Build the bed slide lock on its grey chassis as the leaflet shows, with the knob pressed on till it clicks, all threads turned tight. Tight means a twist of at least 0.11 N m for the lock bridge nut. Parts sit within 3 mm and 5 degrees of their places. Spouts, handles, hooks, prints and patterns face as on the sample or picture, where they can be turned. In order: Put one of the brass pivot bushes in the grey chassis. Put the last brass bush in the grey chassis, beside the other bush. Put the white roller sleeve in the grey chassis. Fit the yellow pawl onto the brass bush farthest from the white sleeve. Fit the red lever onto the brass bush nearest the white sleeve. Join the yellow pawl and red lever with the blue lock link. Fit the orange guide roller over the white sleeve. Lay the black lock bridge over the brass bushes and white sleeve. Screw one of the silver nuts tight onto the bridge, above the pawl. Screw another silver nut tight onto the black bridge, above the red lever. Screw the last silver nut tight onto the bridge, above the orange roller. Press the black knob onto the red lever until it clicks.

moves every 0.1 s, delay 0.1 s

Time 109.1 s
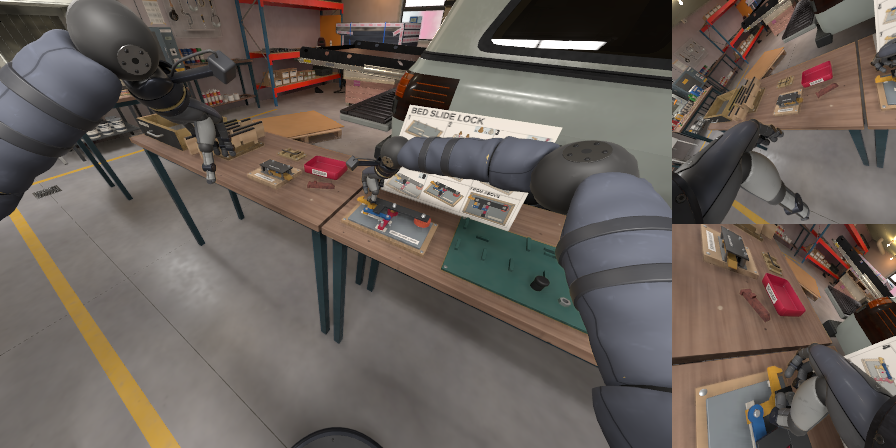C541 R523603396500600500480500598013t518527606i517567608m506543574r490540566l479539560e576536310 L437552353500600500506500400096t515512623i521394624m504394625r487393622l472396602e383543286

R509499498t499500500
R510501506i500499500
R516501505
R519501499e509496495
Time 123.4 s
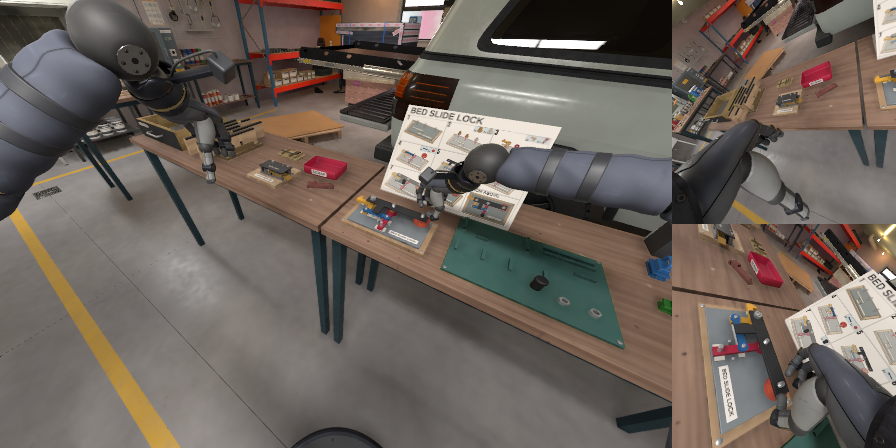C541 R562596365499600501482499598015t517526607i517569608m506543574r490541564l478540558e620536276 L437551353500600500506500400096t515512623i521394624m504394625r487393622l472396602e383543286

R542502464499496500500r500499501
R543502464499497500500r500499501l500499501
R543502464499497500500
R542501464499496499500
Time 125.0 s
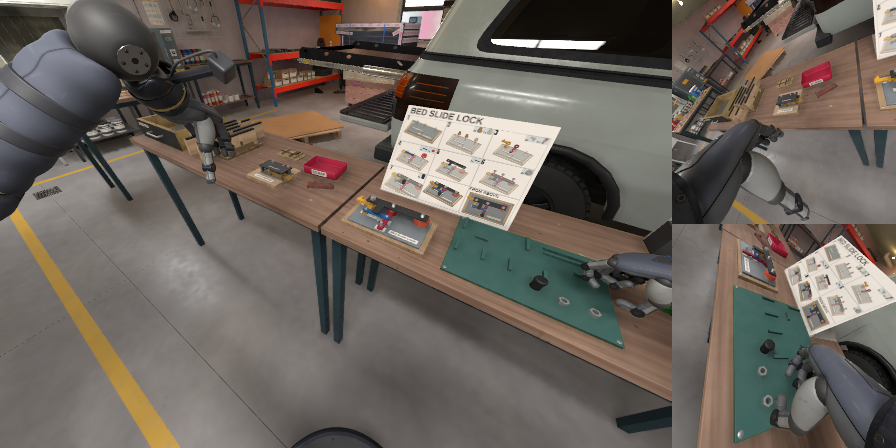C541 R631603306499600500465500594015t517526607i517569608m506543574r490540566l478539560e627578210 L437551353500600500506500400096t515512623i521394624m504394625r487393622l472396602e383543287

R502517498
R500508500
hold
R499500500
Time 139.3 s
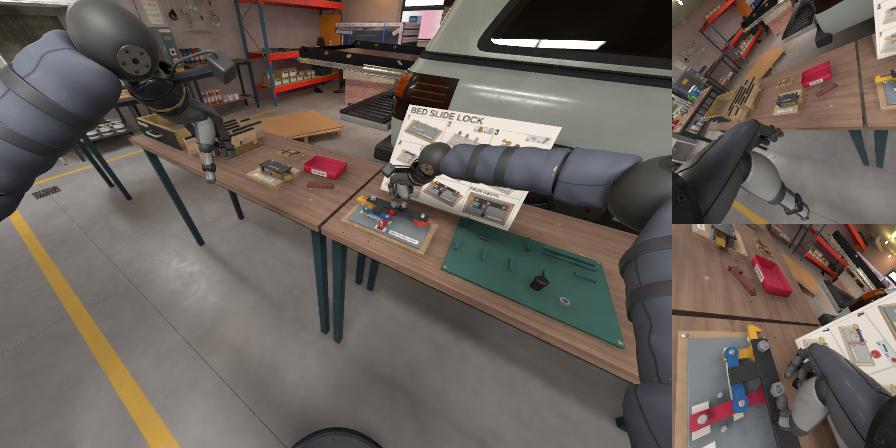C541 R541603388500600500480500598013t515526607i517566608m507543575r490540566l479539559e594536302 L437551353500600500506500400096t515512623i521394624m504394625r487393622l472396602e382543287

R484499501t503501499
R486499503
R495499490t502503498
R505500475
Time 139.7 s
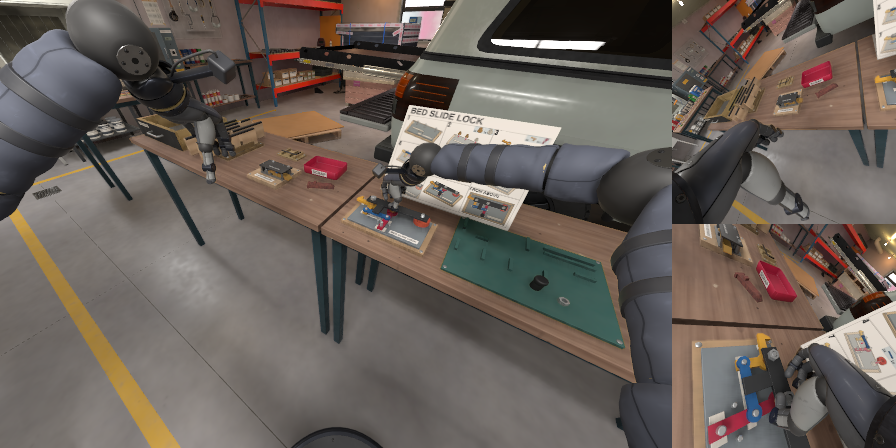C541 R537603386500600500480500598013t518527606i517567608m507543575r490540566l479539559e593535302 L437552353500600500506500400096t515512623i521394624m504394625r487393622l472396602e383543286

R509500481t499500500
R509499497
R510501506
R516501506 L500501502
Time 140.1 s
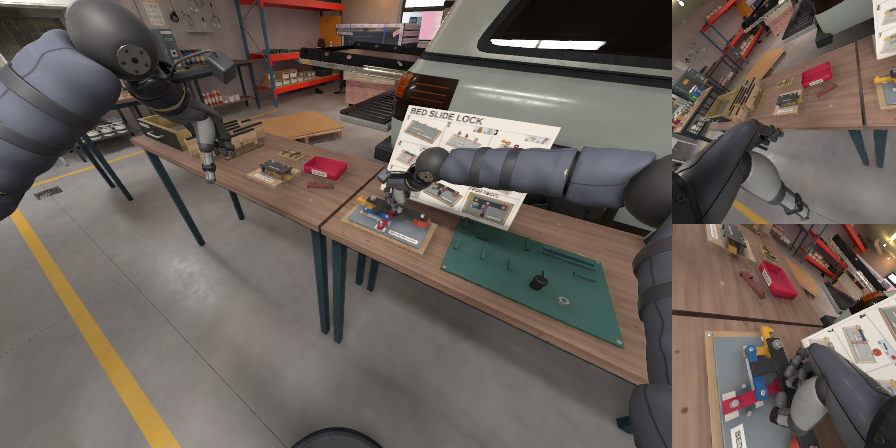C541 R540603383499600500480500598013t518528606i518567608m507543575r490540566l479539559e597535300 L437551353500600500506500400096t515512623i521394624m504394625r487393622l472396602e383543287

R519501500i499499500e508499494
R515500497
R505500510i500496499
R494500525 L497500499
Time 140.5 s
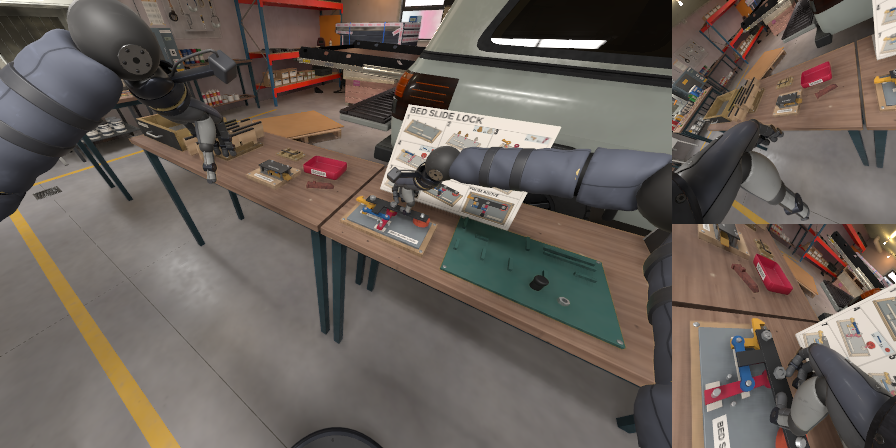C541 R545603385499600500480500598013t517527606i517567608m507543575r490540566l479539559e597536300 L437551353500600500506500400096t515512623i521394624m504394625r487393622l472396602e382543287

R489501518i500499500
R490500502
R489499494i500501500
R487498494t503501500
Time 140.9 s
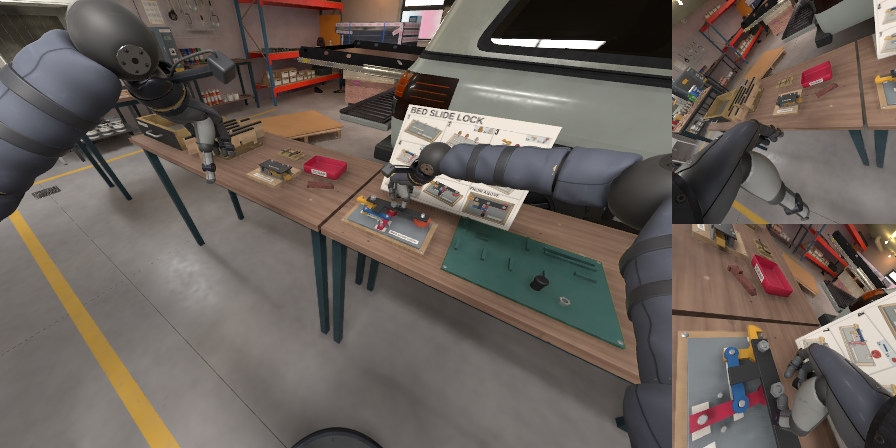C541 R542603389500600500480500598013t515527607i517566608m507543575r490540566l479539559e594537302 L437551353500600500506500400096t515512623i521394624m504394625r487393622l472396602e383543286

hold
R493499501t503502499
hold
hold
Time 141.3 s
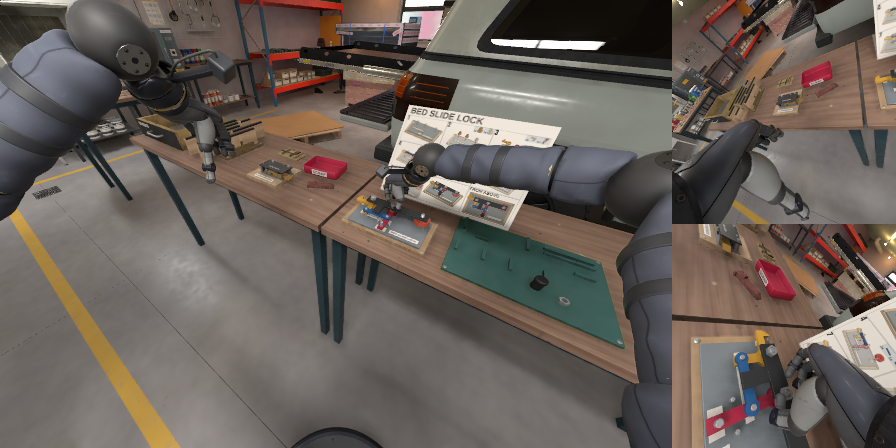C541 R539603388500600500480500598014t518526607i517567608m507543575r490540566l479539559e594536303 L437551353500600500506500400096t515512623i521394624m504394625r487393622l472396602e383543287

R497500503
R493500502t499503499e492495503
R497500488e504492495
R504499475t499502499
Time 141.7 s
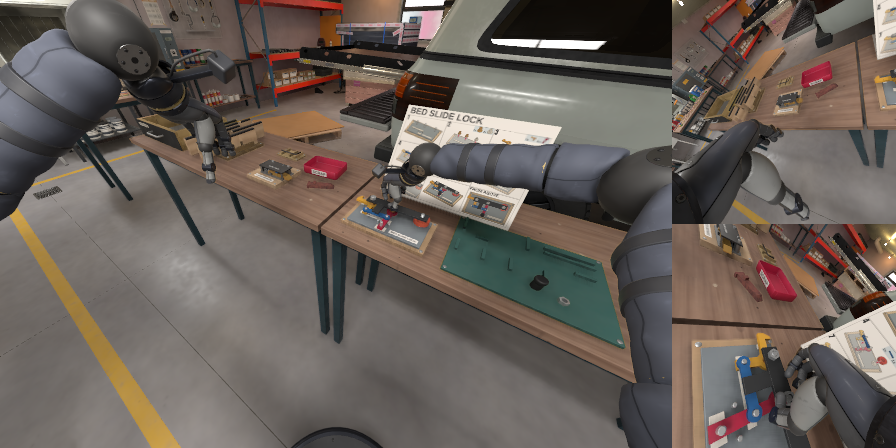C541 R537603388500600500480500598012t518528606i517567608m507543575r490540566l479539559e591535303 L437551353500600500506500400096t515512623i521394624m504394625r487393622l472396602e383543286

R509499482t499500500
R510499498t499499500
R510500506
R515501506
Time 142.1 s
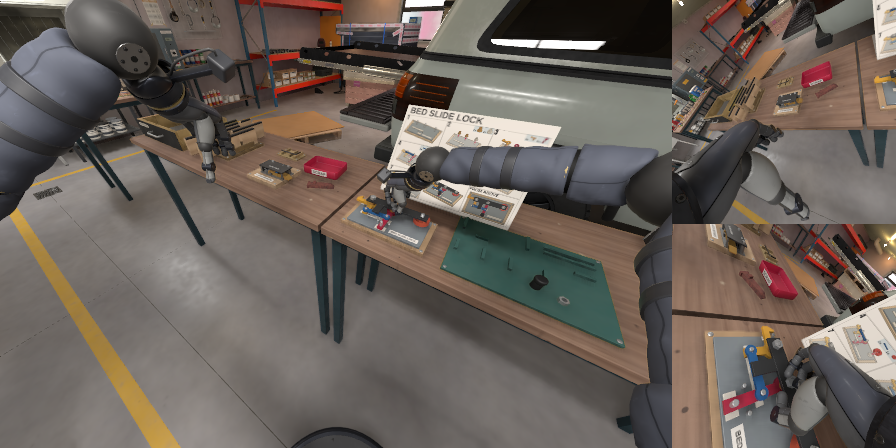C541 R540603383500600500480500598012t517528606i518567608m507543575r490540566l479539559e597534300 L437551353500600500506500400096t515512623i521394624m504394625r487393622l472396602e383543287

R519501500i499499500 L502500500
R516501497
R506500510i500496499
R494499525
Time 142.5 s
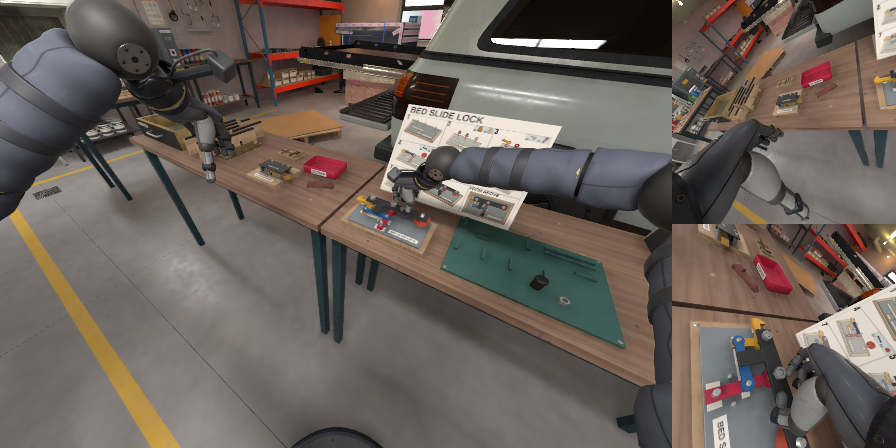C541 R545603385499600500480500598012t517528606i517567608m507543575r490540566l479539559e597535300 L437551353500600500506500400096t515512623i521394624m504394625r487393622l472396602e382543287

R489500518i500499500e483501512
R490501502e493495503
R489500494i500501500
R485500494t505500501
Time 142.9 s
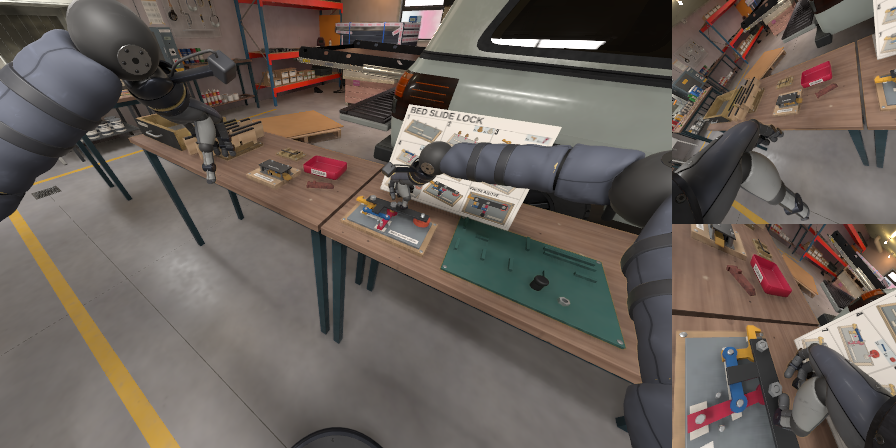C541 R542603389500600500480500598012t513528606i517566608m507543575r490540566l479539559e593535302 L437551353500600500506500400096t515512623i521394624m504394625r487393622l472396602e382543287

R481500500 L497500500
R483500503t505500500
R493500490t503502499
R506501475t501501499 L502500501
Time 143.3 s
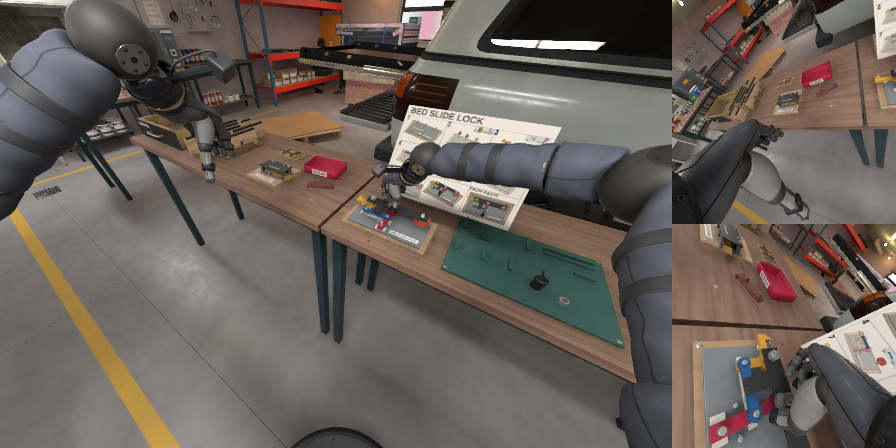C541 R537603386500600500480500598013t519527607i517567608m507543575r490540566l479539559e593534302 L437551353500600500506500400096t515512623i521394624m504394625r487393622l472396602e383543286

R511499481t499500500
R511499497t498500500
R511500506i500499500
R516502506e505500497
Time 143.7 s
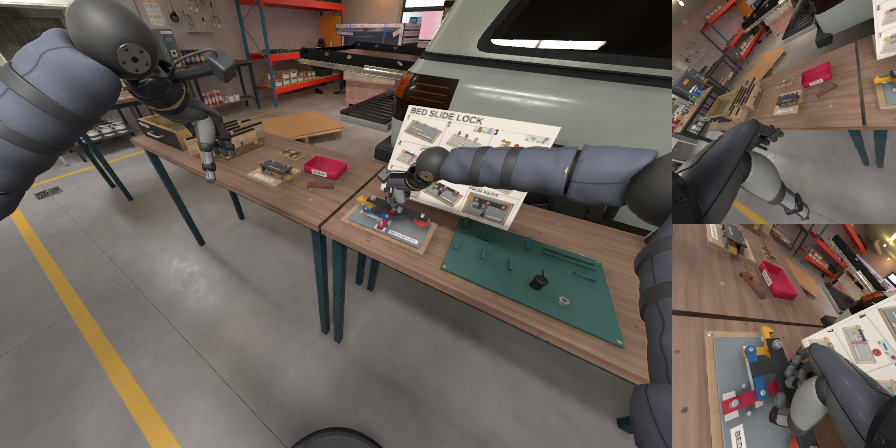C541 R540603383500600501480499598013t518527607i518568608m507543575r490540566l479539559e597534300 L437551353500600500506500400096t515512623i521394624m504394625r487393622l472396602e383543287

R518502500
R515501497i500497499 L504498499
R505500510i500496499
R493499525 L498500499
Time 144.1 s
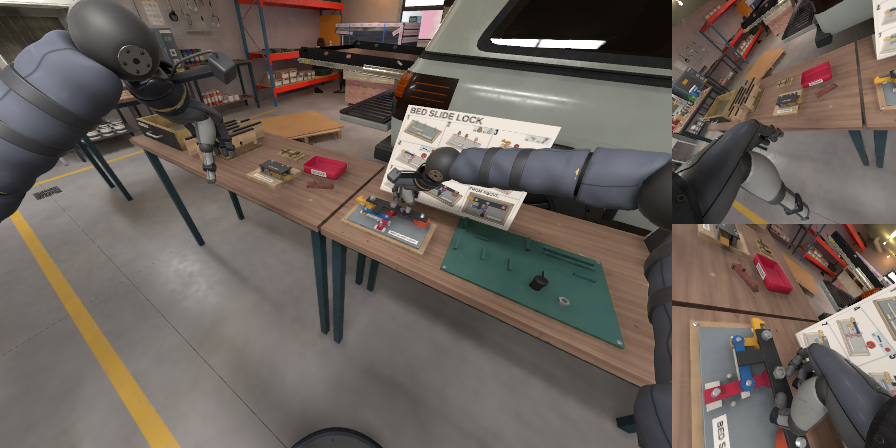C541 R545604384499600500480500598013t518527607i517567608m507543575r490540566l479539559e598535299 L437551353500600500506500400096t515512623i521394624m504394625r487393622l472396602e382543287

R489500518i500499500
R491501502i500501500
R489499494
R486499495t503502499
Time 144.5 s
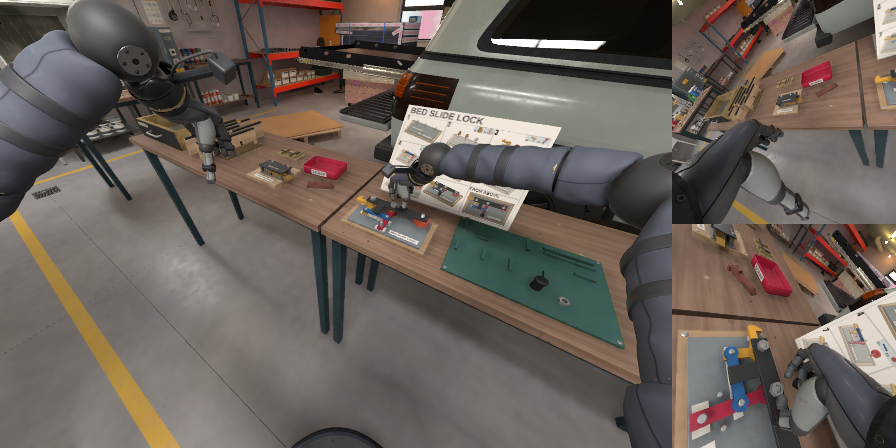C541 R542604389500600500480500598013t515526607i517566608m507543575r490540566l479539559e594536302 L437551353500600500506500400096t515512623i521394624m504394625r487393622l472396602e383543286

R484499501
R486499503t503502498e490495504
R494499490
R504499475t501502498
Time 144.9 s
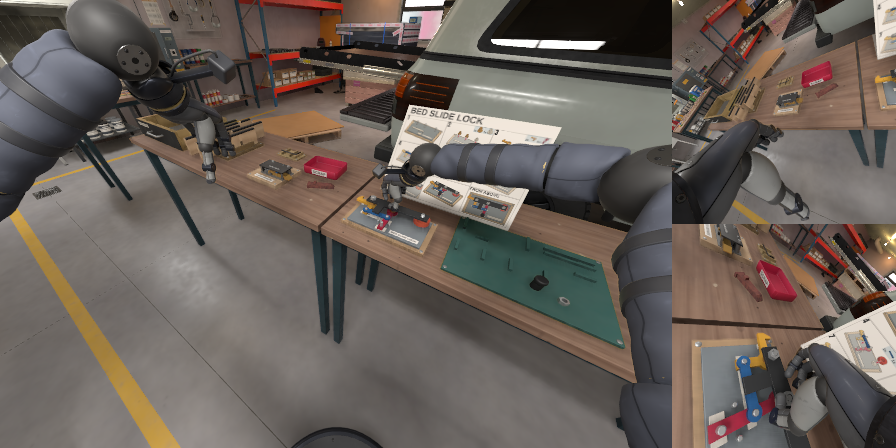C541 R537603388500600500480500598013t518527606i517567608m507543575r490540566l479539559e592535303 L437551353500600500506500400096t515512623i521394624m504394625r487393622l472396602e383543286

R509499481t499500500
R510499497
R511501506
R516503506
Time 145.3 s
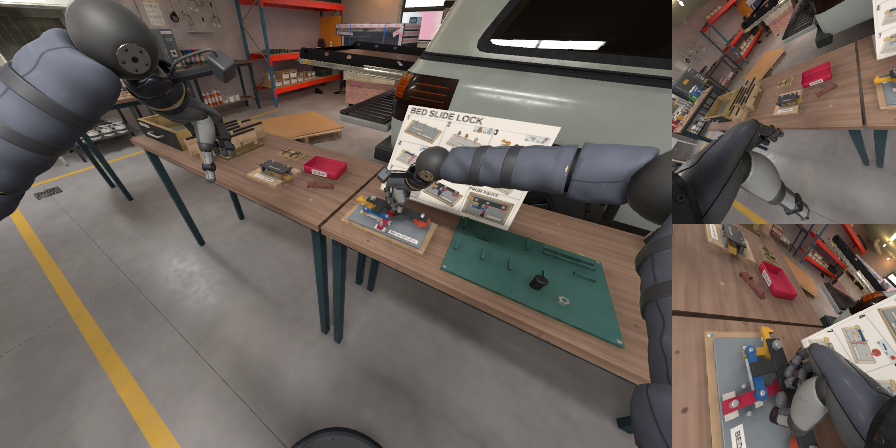C541 R539603383499600500479499598012t518528606i518566607m507543575r490540566l479539559e597534300 L437551353500600500506500400096t515512623i521394624m504394625r487393622l472396602e383543287

R520502501 L502500501
R517501497i499498500
R506500510
R494500525i500497500e481504514
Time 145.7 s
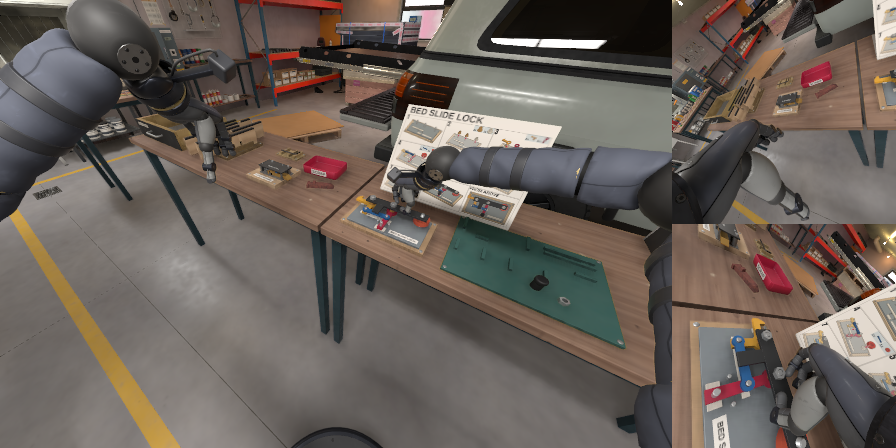C541 R545603384499600500480500598013t518528606i517567608m507543575r490540566l479539559e598534298 L437551353500600500506500400096t515512623i521394624m504394625r487393622l472396602e382543287

R488500518i500499500
R490501502 L498502501
R489500494
R486499495
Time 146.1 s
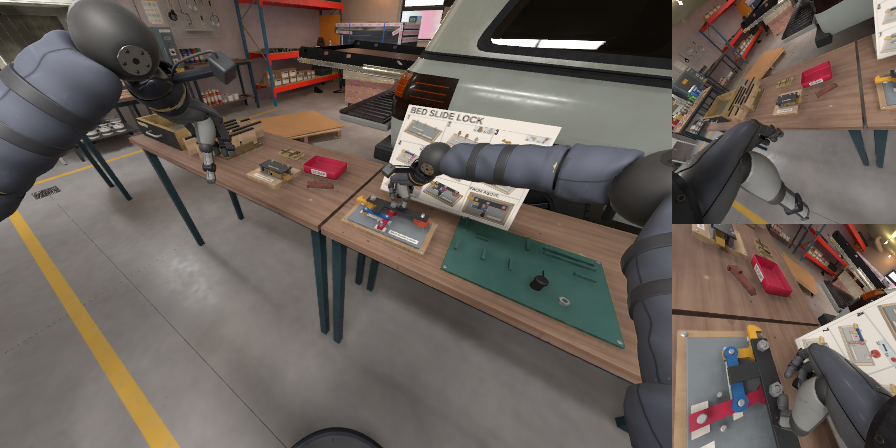C541 R541604388500600500480500598013t514527607i517566608m507543575r490540566l479539559e593535302 L437551353500600500506500400096t515512623i521394624m504394625r487393622l472396602e382543287

R482498501t504501500 L497500500
R484499503t504501500
R494500490t503503499
R506501475t500501499e516490487 L502500501
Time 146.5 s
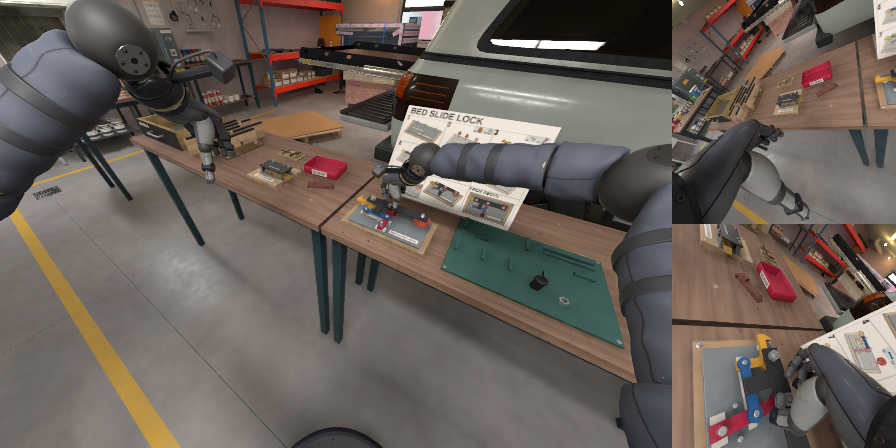C541 R537603386500600500480500598012t519527607i517566608m507543575r490540566l479539559e593534302 L437552353500600500506500400096t515512623i521394624m504394625r487393622l472396602e383543286

R510499481e514493489
R510499497t498500500
R512501506
R516503505
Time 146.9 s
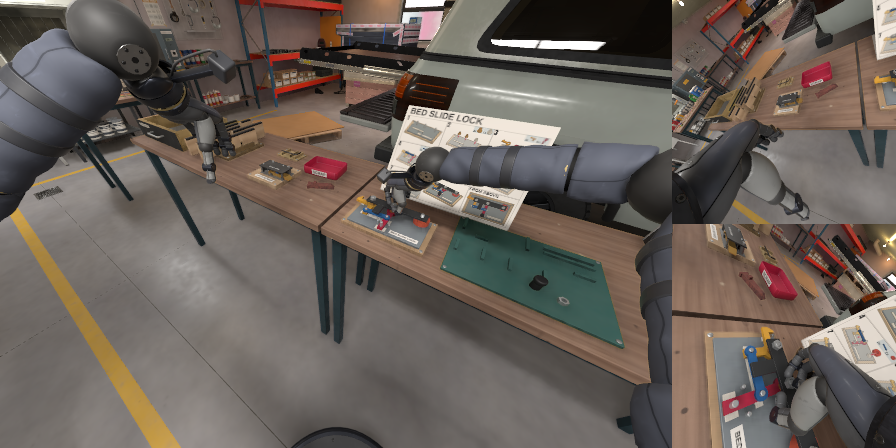C541 R540603383499600501479499598012t518528606i518567608m507543575r490540566l479539559e596533300 L437551353500600500506500400096t515512623i521394624m504394625r487393622l472396602e383543287

R520502500 L503500501
R516502495i500498499
R501501501
R486500509i500498499 L498500499
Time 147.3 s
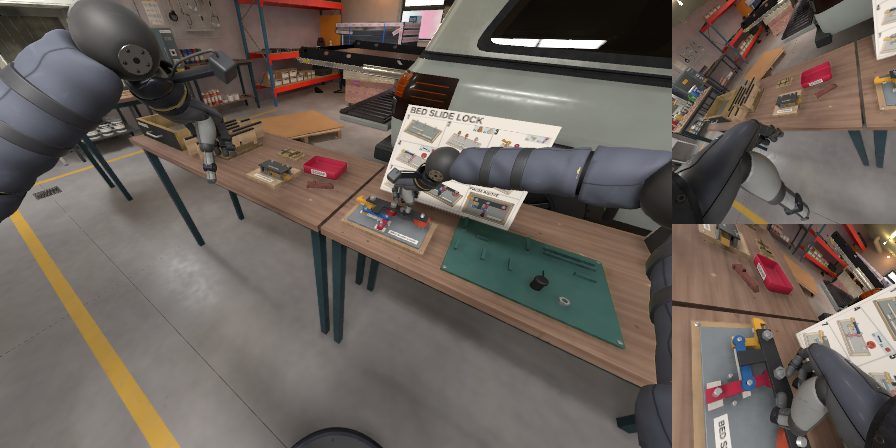C541 R544603383499600500480500598012t517528607i517567608m507543575r490540566l479539559e598534298 L438551353500600500506500400096t515512623i521394624m504394625r487393622l472396602e382543287

R484500510 L496501501
L497501501
hold
hold
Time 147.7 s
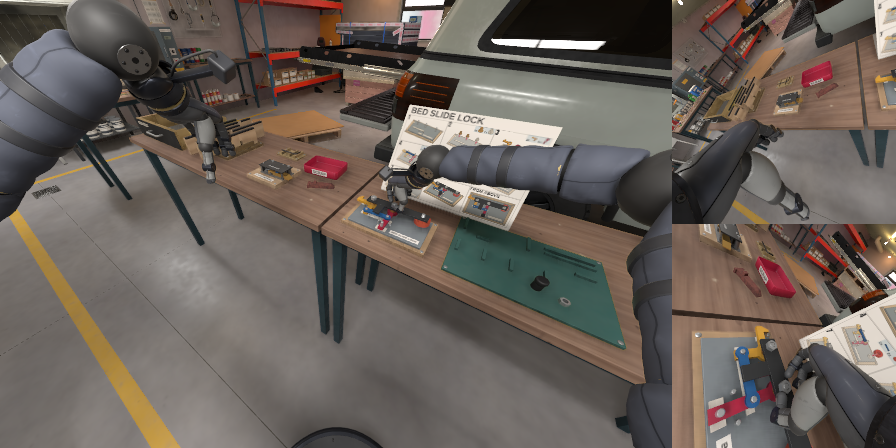C541 R541604386500600500480500598012t517528607i517566607m507543575r490540566l479539559e595535301 L437551353500600500506500400096t515512623i521394624m504394625r487393622l472396602e383543286

hold
hold
hold
hold
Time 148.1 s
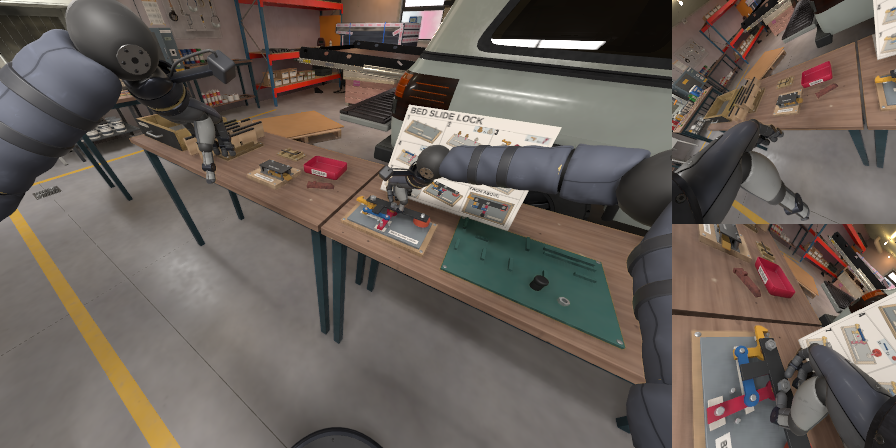C541 R541603386500600500480500598012t517528607i517566607m507543575r490540566l479539559e595534301 L437551353500600500506500400096t515512623i521394624m504394625r487393622l472396602e383543286

R501500500500497500500
R501500500500494500500
hold
hold
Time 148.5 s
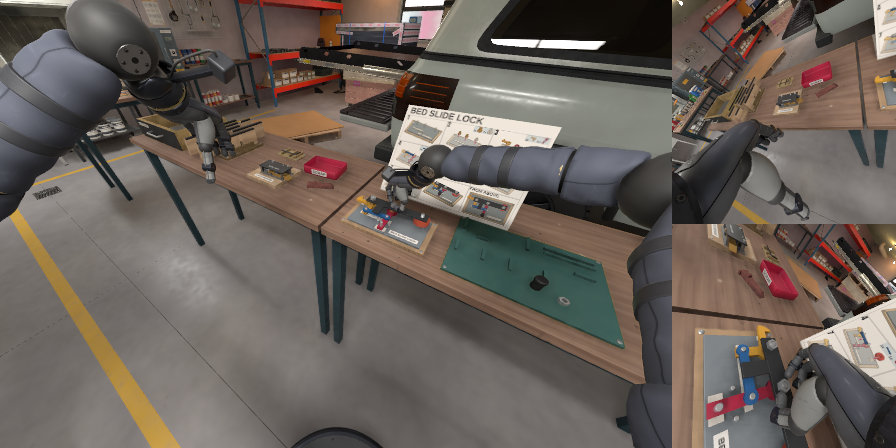C541 R541603386500600500475500597012t517528607i517566607m507543575r490540566l479539559e595535301 L437551353500600500506500400096t515512623i521394624m504394625r487393622l472396602e383543287

hold
Rt500504500i500496500
hold
Rt500504500i500495501
Ri500495500
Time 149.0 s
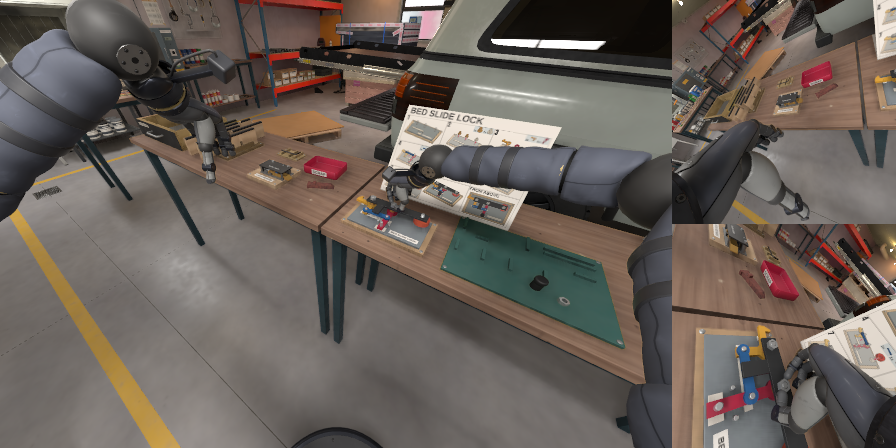C541 R541604386500600500475500597006t517531607i518562608m507543575r490540566l479539559e596535301 L437551353500600500506500400096t515512623i521394624m504394625r487393622l472396602e383543287

Rt500502500i500495500
Rt500498499i500499499
Rt501507496i502491495m500500498r500500498l500501499
Rt502516491i503484490m500500497r500500497l501500497
Rt503521488i505479485m500500497
R500500499500504500500m500500497r500500497l501501497
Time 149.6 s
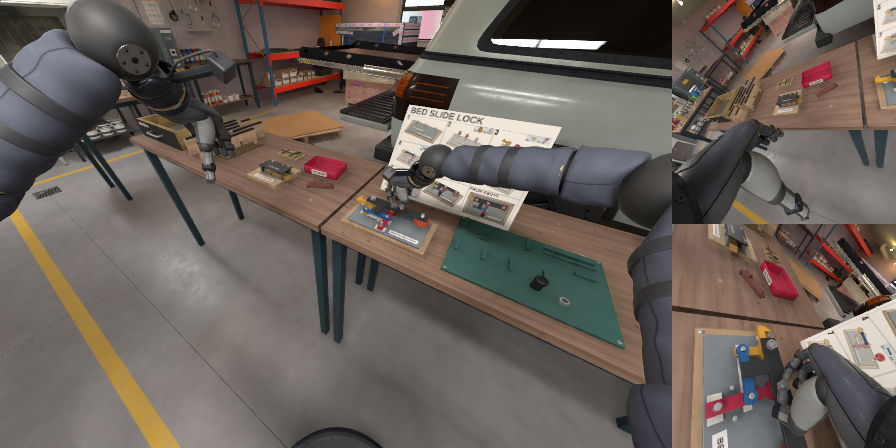C541 R541603386500600500475500597004t518533606i520560608m507543572r490540564l479539558e595535301 L437551353500600500506500400096t515512623i521394624m504394625r487393622l472396602e383543286

R499500499500509500500t502522487i502477484m500500497r500500497l501501497e494492501
R500500499500514500500t503522487m500500497
R500500499500517500500m500500497r500500497l500500498e493496503
R501500499500517500500m500500497l500500498e495504505
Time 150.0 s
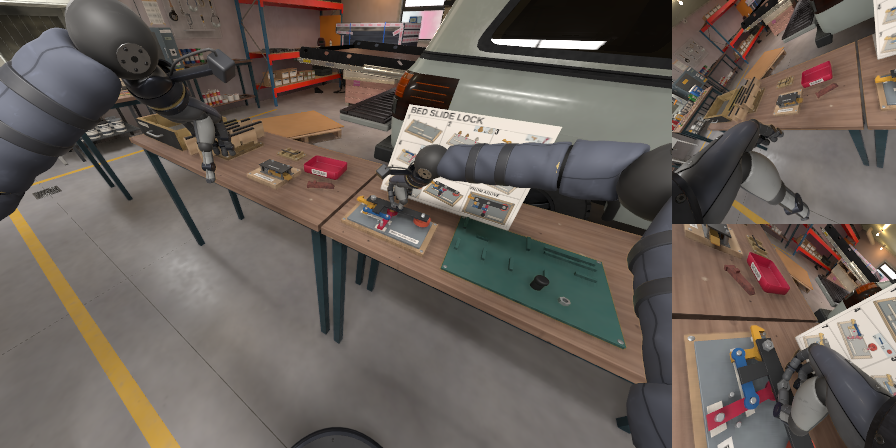C541 R541603386500600500490500600003t516533606i519561609m507543569r490540561l479540554e594533301 L437551353500600500506500400096t515512623i521394624m504394625r487393622l472396602e383543287

R500501499500515500500
R500501499500509500500m500500497r500501497l500501498
hold
hold
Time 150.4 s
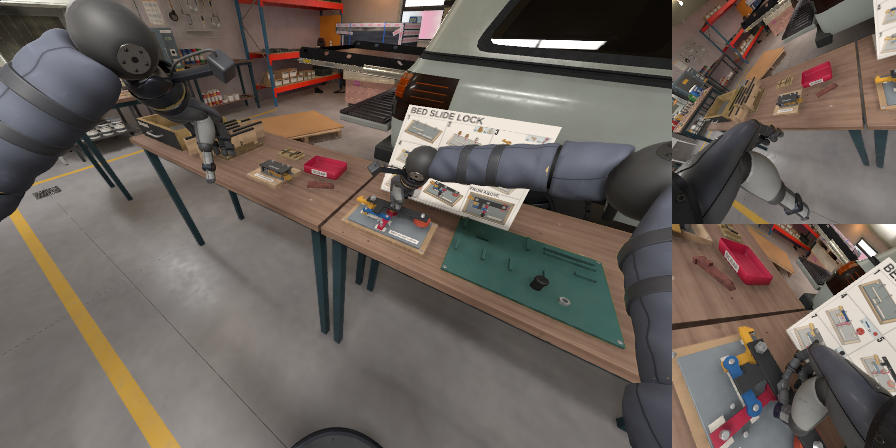C541 R541603386499600500508500600003t516533606i519561609m507543565r491541558l479540552e592533303 L437551353500600500506500400096t515512623i521394624m504394625r487393622l472396602e383543287

R500501499500508500500m500501498r499501499l500501499
R500501499500516500500
R500501499499518500500
R500501499499515500500t505521486m500501499r500502499
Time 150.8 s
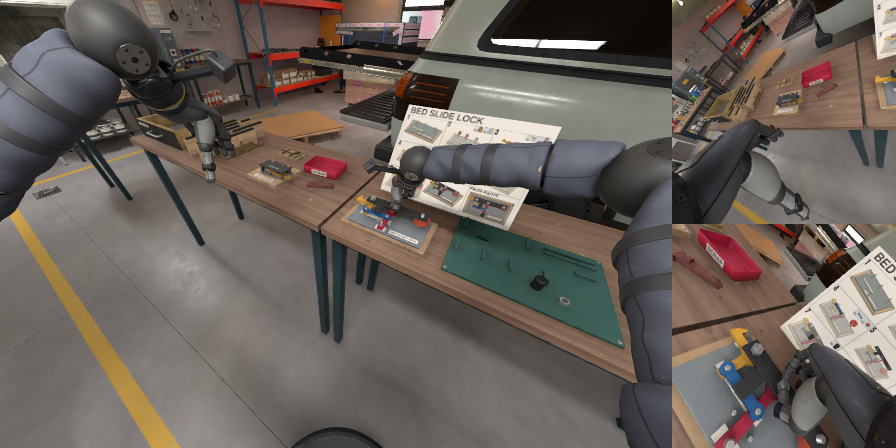C541 R541603386499600500522500598004t516533606i519560609m507544563r490542556l478542551e590533304 L437551353500600500506500400096t515512623i521394624m504394625r487393622l472396602e383543286

R500501499500509500500
hold
hold
hold
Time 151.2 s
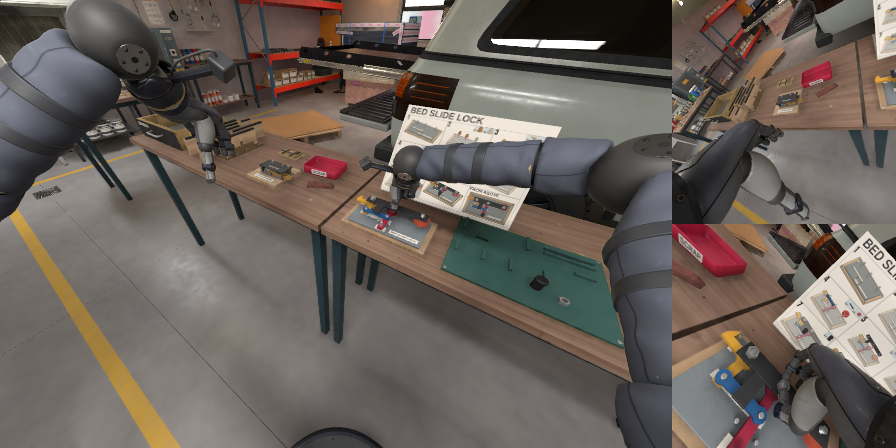C541 R541603386499600500532500595004t516533606i519560609m507545563r490543556l478542551e587533305 L437551353500600500506500400096t515512623i521394624m504394625r487393622l472396602e383543286

R500501499499506500500
R500501499499510500500
R500501499500511500500e489496504
R500501498500510500500
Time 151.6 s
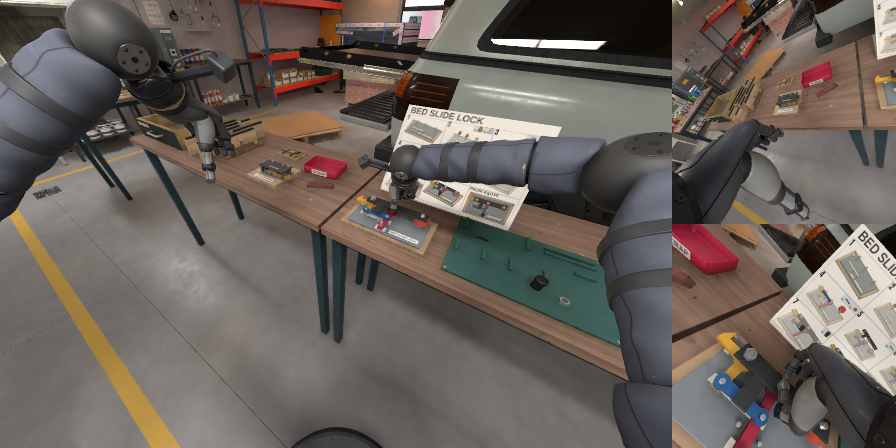C541 R541603386499600500542500591004t515533606i519561609m507545563r490543556l478542551e584532306 L437551353500600500506500400096t515512623i521394624m504394625r487393622l472396602e383543287

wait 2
R501501499500501500500
hold
Rt506517491i503481488
R501500499t502506497i501493497
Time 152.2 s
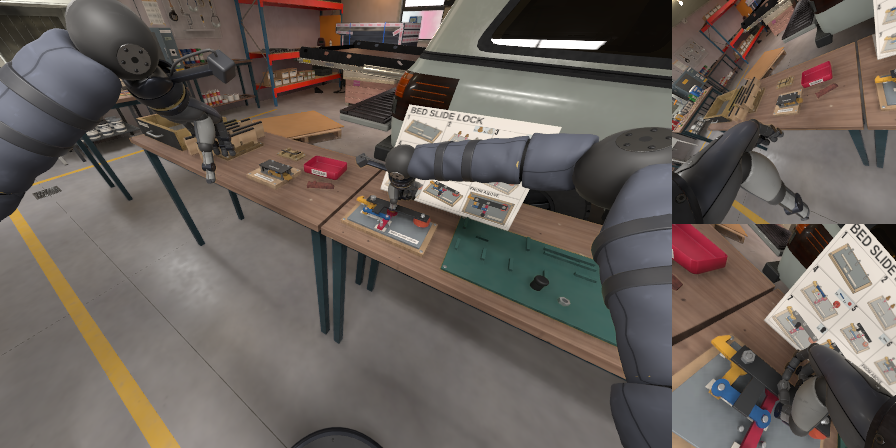C541 R541603386499600500547500588004t515533606i519561609m507545563r490543556l478542551e583531306 L437551353500600500506500400096t515512623i521394624m504394625r487393622l472396602e383543287

R501498499t500499500i500501500
R501491498t500497500i500502500
R502484497t500496502i500504500
R506481493500501500500t500495501i500505500
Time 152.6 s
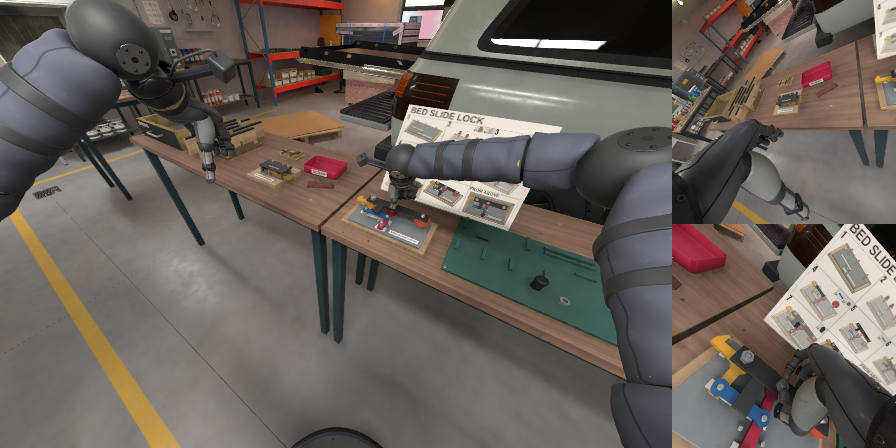C541 R541601385500600500547500588007t515532606i519562609m507545563r490543556l478542551e584530306 L437551353500600500506500400096t515512623i521394624m504394625r487393622l472396602e383543286

R513483488t500495500i499507499m500499505r500498504l500498504
R523489479500502500500t501496499i498504499m500498507r500499503l500499503
R531496471500504500500m500499508r500498507l501498506
R537500466499506500500t501499500m500500506r500500504
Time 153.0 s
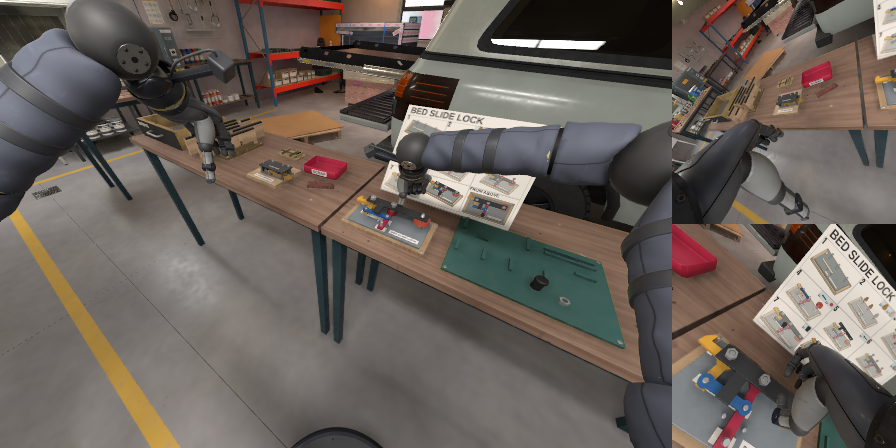C541 R547595380500600500549500587014t515527607i518568608m507544566r490542559l478540553e590527301 L437551353500600500506500400096t515512623i521394624m504394625r487393622l472396602e383543286

R539502464499506500500m500500505r500500504l500500503
R539502463500507500500t501500500r500500502l500500502e539509470
R539502463500508500500r500500502l500500502
R539502463499508500500e535516467
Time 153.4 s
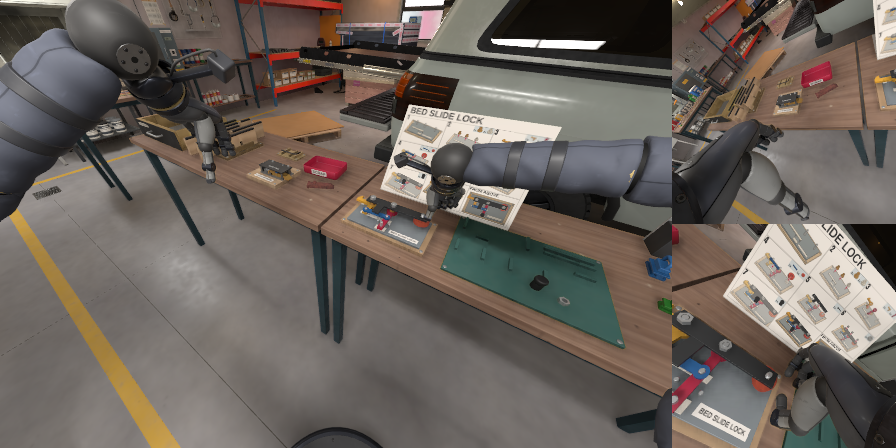C541 R565596363499600501558500581015t517526607i517568608m507543574r490541564l478540558e611530286 L437551353500600500506500400096t515512623i521394624m504394625r487393622l472396602e383543287

R539502463499508500500r500499501e533521466
R539502463499509500500r500499501l500500501e530518463
R539503463499509499500
R539502464500509499500r500500501
